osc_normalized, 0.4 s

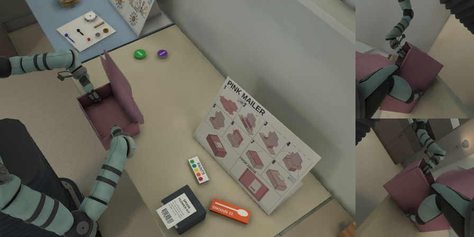R 482 -117 21, 27 18 -95, 5 98 20, 5, tips 10 26 103, 16 43 104, 4 44 105. L 481 116 23, 25 -20 -95, 1 98 -21, 5, tips 12 -32 103, 18 -49 104, 3 -50 105. Base. Camera 289 -826 1207, 30 47 -83, 84 -54 0

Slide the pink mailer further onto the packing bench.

[-0.011, 0.002, 0.007, -0.001, -0.005, 0.000, 1.00, 0.000, 0.000, 0.000, 0.000, 0.000, 0.000, 0.000, 0.000, 0.000, -0.012, 0.002, 0.007, -0.001, -0.004, 0.000, 1.00, 0.000, 0.000, 0.000, 0.000, 0.000, 0.000, 0.000, 0.000, 0.000, 0.072, -0.010, 0.000]
